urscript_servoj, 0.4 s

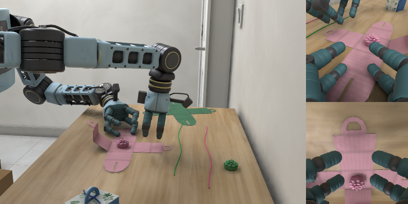R joints 89 -8 -102 35 -76 88 -50, 551 16 884, -13 0 -99, 4 -100 0, 34, tips 19 -25 109, 19 25 109, -19 25 110, -19 -25 109. L joints -9 33 -10 115 -85 44 -156, 459 99 877, 48 -85 -21, -87 -50 1, 32, tips 19 24 131, 19 -24 131, -19 -23 131, -19 24 131. Torso joints 657. Base. Camera 657 -867 1237, -11 96 -27, 99 12 1
servoj([1.5616, -0.1452, -1.7774, 0.6104, -1.3221, 1.5419, -0.8713]) # right
rq_move(178) # right
set_thumb([0.019, -0.025, 0.109]) # right
set_index([0.019, 0.025, 0.109]) # right
set_middle([-0.019, 0.025, 0.110]) # right
set_ring([-0.019, -0.025, 0.109]) # right
servoj([-0.1581, 0.5712, -0.1664, 1.9988, -1.4891, 0.7642, -2.7228]) # left
rq_move(183) # left
set_thumb([0.019, 0.024, 0.131]) # left
set_index([0.019, -0.024, 0.131]) # left
set_middle([-0.019, -0.023, 0.131]) # left
set_ring([-0.019, 0.024, 0.131]) # left
set_torso([0.657])
set_base([0.000, 0.000, 0.0000])

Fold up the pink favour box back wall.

servoj([1.5544, -0.1453, -1.7955, 0.6156, -1.3606, 1.4683, -0.8658]) # right
set_thumb([0.019, -0.026, 0.110]) # right
set_index([0.019, 0.026, 0.109]) # right
set_middle([-0.019, 0.025, 0.109]) # right
set_ring([-0.019, -0.026, 0.109]) # right
servoj([-0.1558, 0.5697, -0.1691, 1.9939, -1.4895, 0.7656, -2.7227]) # left
rq_move(182) # left
set_ring([-0.019, 0.023, 0.131]) # left
set_base([0.000, 0.000, -0.0001])
